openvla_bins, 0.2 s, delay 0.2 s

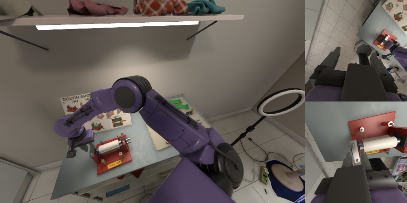R -340 250 556, 0 74 67, 92 -25 28, 29. L -559 125 224, 0 74 67, 74 -45 50, 94. Base. Head -42 42. Camera 718, 0 -74 -67

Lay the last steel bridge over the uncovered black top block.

159 118 137 128 153 151 78 128 128 128 128 128 128 255 128 128 128 128 128
